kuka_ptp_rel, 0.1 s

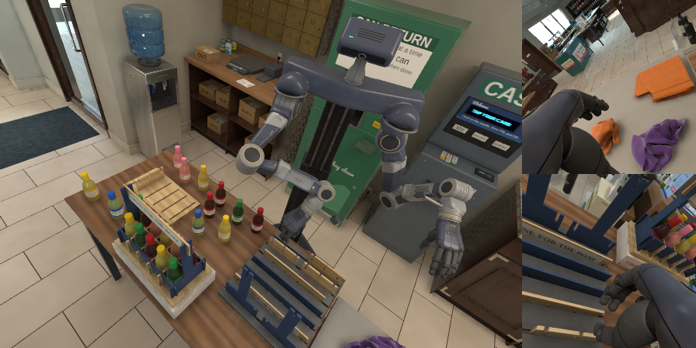R joints 5 68 -107 94 40 -102 133, 412 -18 167, -1 0 -100, 80 -61 0, 23, tips 15 28 125, 23 66 125, 6 65 126, -10 40 66, -21 39 59. L joints 80 31 -37 118 46 -91 -14, 424 411 347, 24 1 -97, -97 -4 -24, 96, tips 15 12 123, 21 -106 124, 4 -106 125, -13 -107 122, -28 -104 102. Torso joints 787. Base. Camera 1028 -67 1013, -72 -14 -67, -33 93 15

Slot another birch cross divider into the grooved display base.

R: PTP_REL {A1 -4.02, A2 -0.22, A3 0.86, A4 -3.17, A5 -0.15, A6 0.88, A7 -1.14}
L: PTP_REL {A1 -0.01, A2 0.06, A3 0.03, A4 0.01, A5 0.04, A6 -0.04, A7 0.04}
